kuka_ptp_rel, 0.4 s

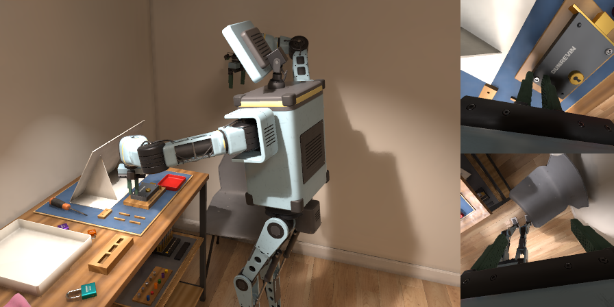R joints -15 137 32 92 131 -87 24, 436 -362 1259, 0 0 -100, 0 -100 0, 110. L joints 88 56 -92 89 -98 77 162, 489 372 917, 2 1 -100, -79 -61 -2, 16. Torso joints 505. Base. Camera -604 1348 1728, 48 -78 -40, -84 -54 3

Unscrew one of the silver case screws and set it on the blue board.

R: PTP_REL {A1 -0.10, A2 0.01, A3 -0.01, A4 0.02, A5 0.00, A6 0.05, A7 0.02}
L: PTP_REL {A1 -0.11, A2 0.06, A3 0.03, A4 -0.06, A5 0.15, A6 -0.01, A7 -10.31}
L: GRIP(22.9)
